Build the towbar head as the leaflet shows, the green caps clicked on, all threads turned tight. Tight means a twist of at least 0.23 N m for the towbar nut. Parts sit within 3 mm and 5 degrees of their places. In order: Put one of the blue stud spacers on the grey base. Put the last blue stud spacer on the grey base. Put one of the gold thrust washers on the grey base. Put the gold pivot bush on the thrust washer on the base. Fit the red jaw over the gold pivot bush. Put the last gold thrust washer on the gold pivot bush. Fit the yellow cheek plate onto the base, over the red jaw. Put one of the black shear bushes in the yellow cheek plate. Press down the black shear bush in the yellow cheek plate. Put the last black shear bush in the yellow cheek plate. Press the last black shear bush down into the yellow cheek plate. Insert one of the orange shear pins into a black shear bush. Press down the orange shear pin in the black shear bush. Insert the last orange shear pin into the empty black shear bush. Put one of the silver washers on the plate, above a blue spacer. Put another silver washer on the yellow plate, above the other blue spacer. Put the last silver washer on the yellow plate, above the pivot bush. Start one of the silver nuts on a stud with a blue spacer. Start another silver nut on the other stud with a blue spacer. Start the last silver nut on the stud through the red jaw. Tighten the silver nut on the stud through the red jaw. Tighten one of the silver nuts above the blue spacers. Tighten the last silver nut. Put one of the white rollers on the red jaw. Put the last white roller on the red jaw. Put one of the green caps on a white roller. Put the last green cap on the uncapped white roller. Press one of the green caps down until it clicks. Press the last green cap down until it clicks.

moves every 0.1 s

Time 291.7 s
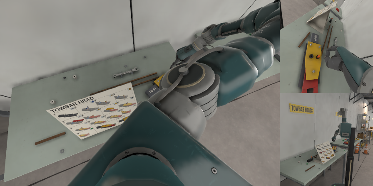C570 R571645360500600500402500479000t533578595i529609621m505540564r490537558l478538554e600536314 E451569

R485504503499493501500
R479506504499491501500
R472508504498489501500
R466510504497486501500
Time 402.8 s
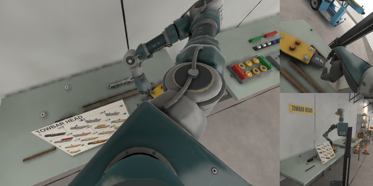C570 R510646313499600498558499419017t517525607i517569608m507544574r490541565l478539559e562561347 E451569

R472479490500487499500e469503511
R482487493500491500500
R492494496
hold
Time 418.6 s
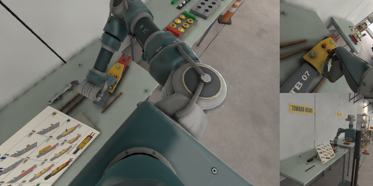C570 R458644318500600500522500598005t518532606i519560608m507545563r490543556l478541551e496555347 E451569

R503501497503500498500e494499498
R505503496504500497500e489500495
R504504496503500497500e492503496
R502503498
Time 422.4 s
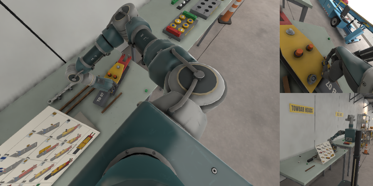C570 R459649315505600497600495497009t518529606i519563608m507545563r490543556l478541551e496567345 E451569

Rt499495501m500498507l500499503
Ri498505500m500498508r500498507l501498506
Rm500500506
R500493499500498500500m500501504r500500504l500500503
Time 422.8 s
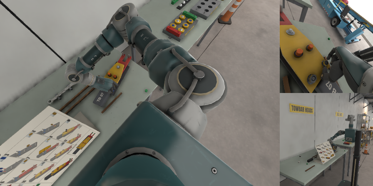C570 R459649316505600497600495497017t517524607i517570608m507543571r490541562l479539556e496567345 E451569

R499482500500494500500r500500502l500500502
R495475502500489500500m500500502r500500502l500500502e494478501
R490476506500485501500r500500502e487470498
R485482510501482501500
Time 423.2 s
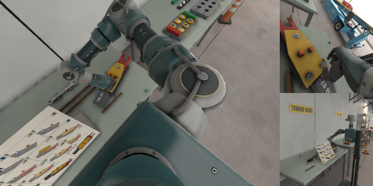C570 R457640317504600498599496511017t517524607i517570608m507544574r490541565l479539559e493559345 E451569

R482488513501481500500
R481492514500480500500
R480494515500480500500
R480497515500481500500
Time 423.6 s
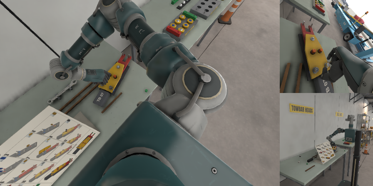C570 R449636323504600499592496539017t517524607i517570608m507543574r490541566l479539559e489554343 E451569

R479499516500481501500
R479500516500480501500
R480501515501480501500
R480501515501481501500
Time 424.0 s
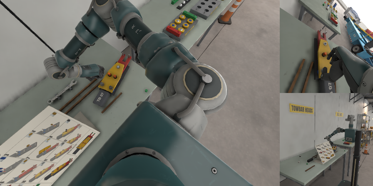C570 R440636331504600500577497563017t517524607i517570608m507543574r490541566l479539559e485552341 E451569

R480502515500481501500
R479502515500481501500
R480502515500480501500
R480502515500480501500
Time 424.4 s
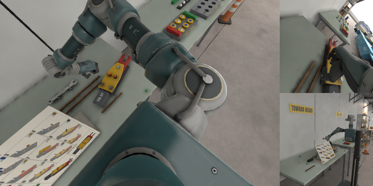C570 R431637338503600501557498582017t517524607i517570608m507543574r490541566l479539559e484551340 E451569

R480502515500481500500
R480502515500481500500
R479502515500481501500
R480502515500480501500
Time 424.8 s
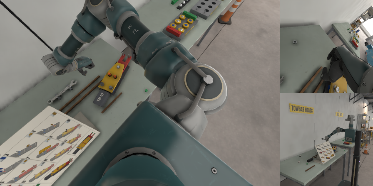C570 R422638345502600501531498595017t517524607i517570608m507543574r490541566l479539559e483550339 E451569

R480502516500480501500
R480502516500481501500
R480502515500481501500
R480503515499481501500
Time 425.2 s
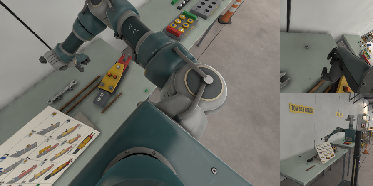C570 R414639352501600502503498600017t517524607i517570608m507543574r490541566l479539559e483550340 E451569

R480503515499481501500
R480503516500481501500
R480504515500480500500
R480505515500480500500
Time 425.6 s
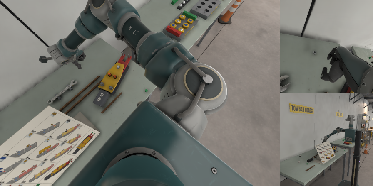C570 R405641359501600501474499597017t517524607i517570608m507543574r490541566l479539559e484552340 E451569

R480506515500481501500
R481508514499481501500
R482510513499481501500
R483513513500480501500
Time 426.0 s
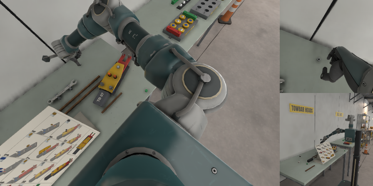C570 R397644366500600500448500586017t517524607i517570608m507543574r490541566l479539559e483556339 E451569

R484516511500480500500
R488519508499482500500
R493521504499484501500
R497518501500489501500
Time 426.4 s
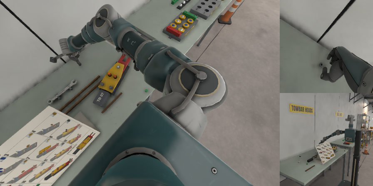C570 R391652370500600500428501569017t517524607i517570608m507543574r490541566l479539559e482565337 E451569

R500509499
R501502498500499500500
hold
hold
